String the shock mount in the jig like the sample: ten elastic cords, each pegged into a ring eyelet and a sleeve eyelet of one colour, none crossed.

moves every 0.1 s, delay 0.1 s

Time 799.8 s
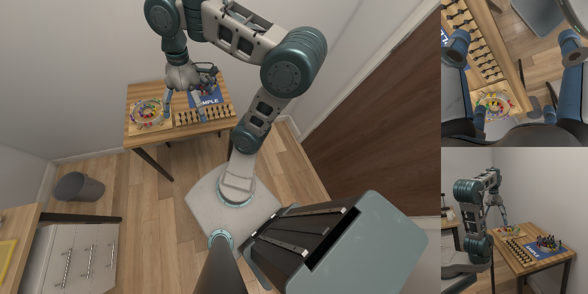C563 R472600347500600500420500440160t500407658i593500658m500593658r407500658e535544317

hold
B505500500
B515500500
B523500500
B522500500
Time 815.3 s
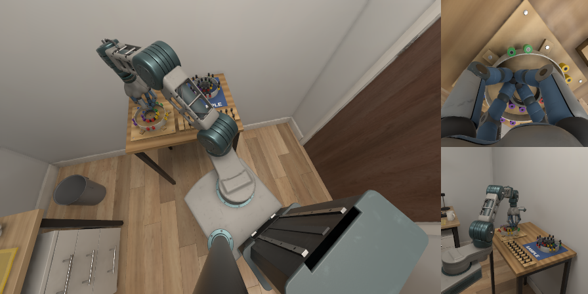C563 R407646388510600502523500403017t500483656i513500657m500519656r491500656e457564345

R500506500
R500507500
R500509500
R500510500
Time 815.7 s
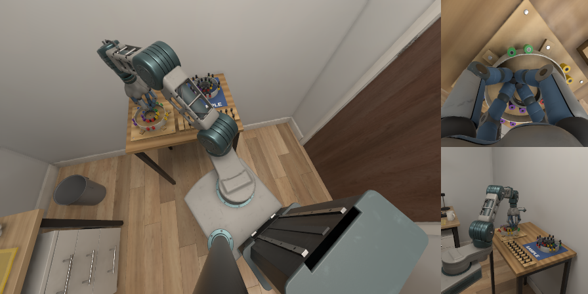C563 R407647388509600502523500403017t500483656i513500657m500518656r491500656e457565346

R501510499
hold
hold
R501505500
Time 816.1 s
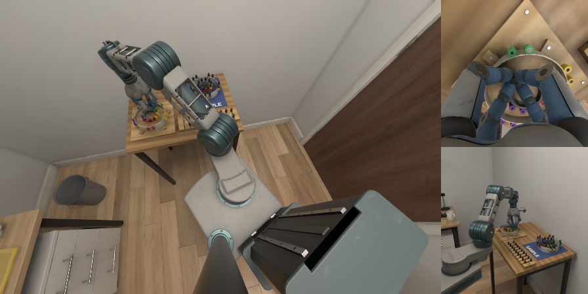C563 R406647388509600502523500403017t500483656i513500657m500518656r492500655e457565346

R501501500t500523486i464500473m500467477r531500475
R501500499t500518490i471500480m500474484r525500482
Rt500513494i479500487m500482490r517500489
Rt500510496i484500491m500487494r512500493
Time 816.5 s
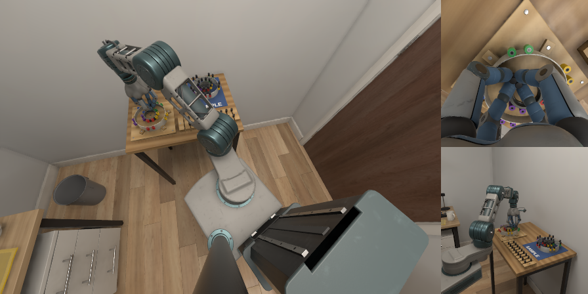C563 R407647388509600502523500403017t500482656i513500657m500519656r491500655e457564345

Rt500508497i487500493m500490496r510500495
Rt500507497i489500494m500492496r508500496
R500500500t500505498i491500496m500494497r506500497
R500497500i492500496m500495497r505500497
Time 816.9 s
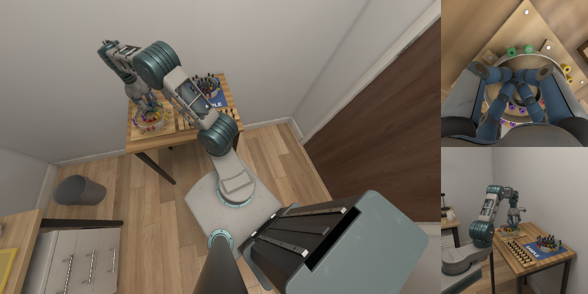C563 R407647388510600502523500403019t500482657i514500657m500520656r490500656e457564345

R500493500t500504499i493500497m500495498r504500498
R500490500i494500497m500496498r503500498
R500489500r504500498
R500491500t500503498m500498499r503500498
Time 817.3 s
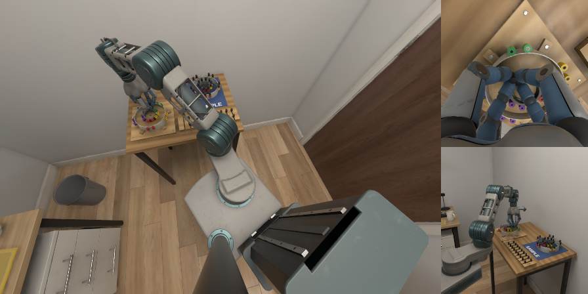C563 R407644388509600502523500403019t500481657i514500658m500519656r489500656e457564345

R500494500i495500498
hold
Ri496500498
hold
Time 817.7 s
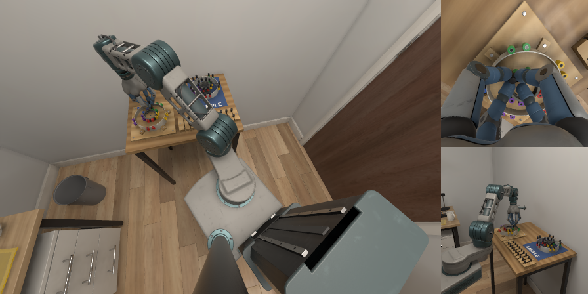C563 R407642388510600502523500403018t500481657i514500658m500518655r489500656e457563345

hold
R503500505t500505498i494500497m500498499r506500497
R506499510500501501500t500509497i487500494m500492497r512500494
R508499514500504502500t500514494i481500489m500485493r518500489
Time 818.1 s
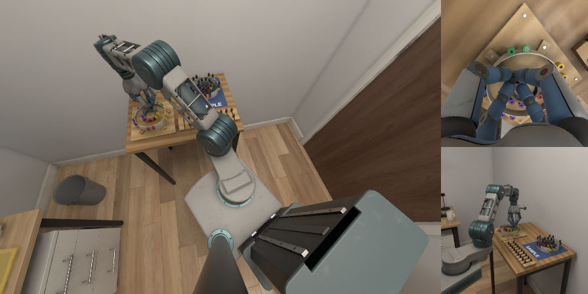C563 R408642390509600502522500403015t500482657i514500657m500515654r489500656e458564346

R509500515500507503500t500514493i479500488m500486492r519500488
R508504513499507504500m500490494
R507506511499505504500m500492495r519500488
R504504506t500514493i479500487m500491495r521500487
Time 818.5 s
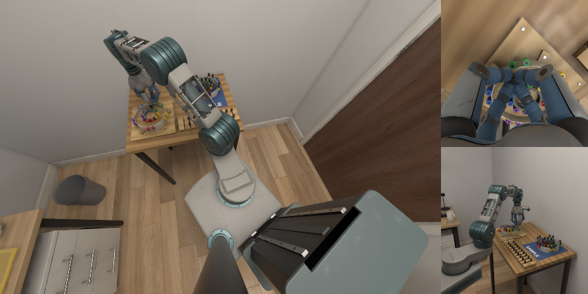C563 R411643395505600501514500401008t500483657i513500657m500510652r490500656e461563349

R501502502
Rt500513493i480500488m500493496r519500488
hold
hold
R500500501
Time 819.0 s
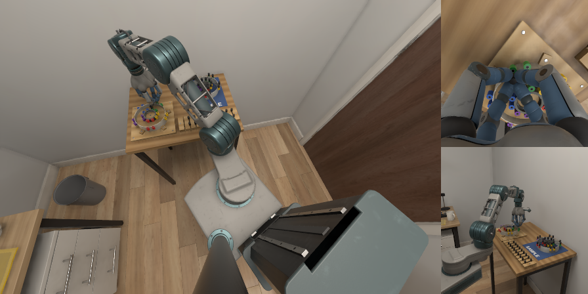C563 R411644396504600500513500401008t500483656i513500657m500510652r490500656e463563350

R501501502
R501503502
R501504501
R500505500
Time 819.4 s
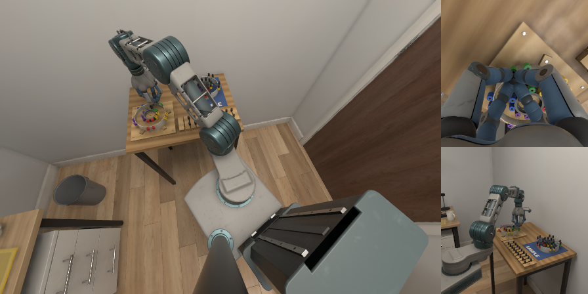C563 R412645396504600500513500401008t500483656i513500657m500510652r490500656e463564351

R500505500
R500505500
Rt499514493i478500487m500490494r522500486
Rt499516491i475500484m500487492r525500483
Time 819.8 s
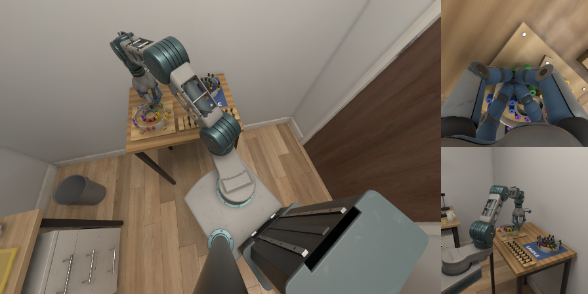C563 R412646396504600500513500401008t500483656i513500657m500510652r490500656e463564351

Rt499518490i473501482m500485490r527500481
Rt499518490
R500504500t499525484i462500471m500475481r537500469
R500506500t499527482i460501468m500473478r539500466
R500509500i460501467
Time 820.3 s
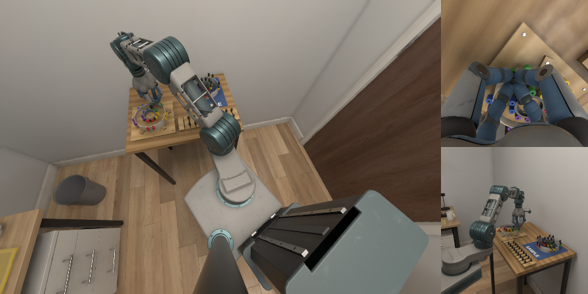C563 R412646396504600501513500401006t500483656i512500657m500508651r490500656e462564351

R499510500t499527482
R499511500
R500513500
R500513500i459500466r538500467
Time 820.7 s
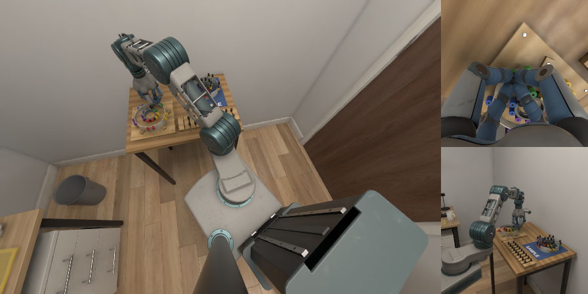C563 R411648397504600501513500401005t500484656i512500657m500508651r490500656e462564351

hold
hold
R499505500i460500467r537500469
R499500500t500519489i471500479m500483489r527500480
R500499502t500506497i492500494m500500501r506500495
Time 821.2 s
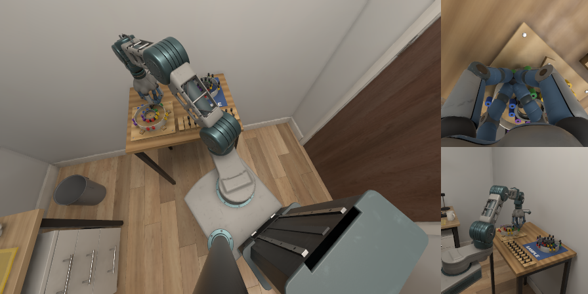C563 R411648396504600501513500401005t500483656i512500657m500508651r490500656e462564351

R500499503500500500500t500497501i506500500m500511506r491500501
R500499504t500496502i508500501m500513507r490500502
R500499504i508500501m500510505r490500502
Rt500498501i504500501r495500502
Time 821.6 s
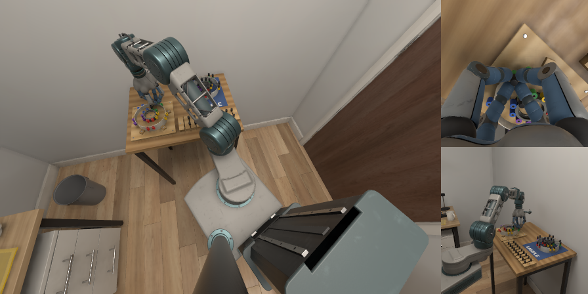C563 R412648397504600501513500401016t500481657i517500657m500516656r484500656e462565351

R500500500i501500500m500501500r498500501
Ri499500500
hold
R501498499500501500500t500495500i505500500m500506500r493500500
R503487498500506500500t500483500i518500500m500518500r479500500
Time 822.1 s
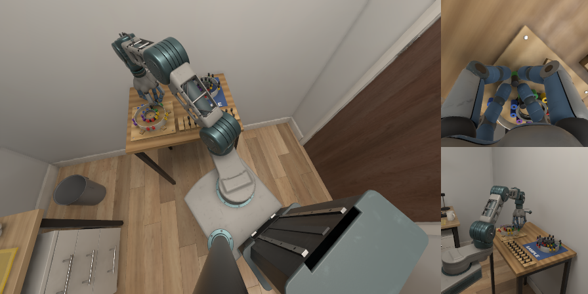C563 R412647397504600501513500401024t500478658i521500657m500521658r478500658e463565351

R506477496500513500500t500483500r482500500
R513481493500525500500r489500500
R519492489500536501500
R523498488500541501500
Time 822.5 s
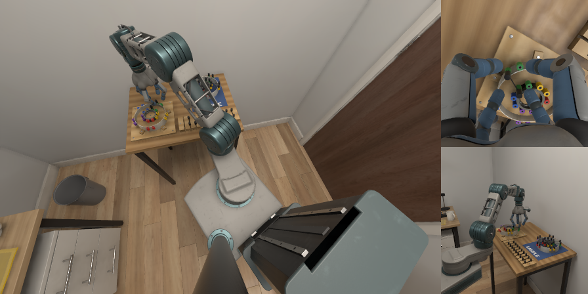C563 R416640395504600500485500401056t500462658i537500658m500537658r461500658e466561349

R523500487500542501500e523486492
R522501487500542501500
R523502487500542501500
R522502487500542500500
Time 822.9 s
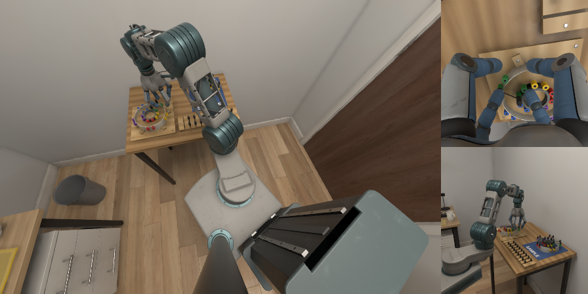C563 R426640389501600499430500429058t500461658i538500657m500538658r461500658e475554345

R522501487500542500500
R522501487501541500500
R523501487501541500500
R523501487500542500500
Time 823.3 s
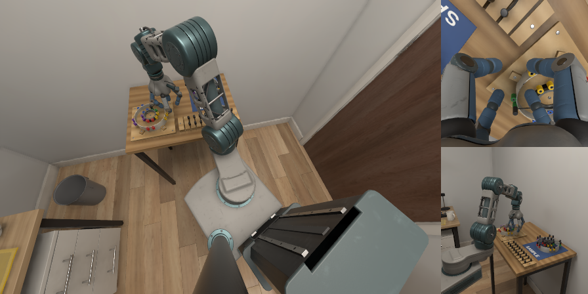C563 R435641384500600500401500483058t500461658i538500657m500538658r461500658e483549339

R522501487500542500500
R522502487501541499500
R522502487501541499500
R522502487500542499500
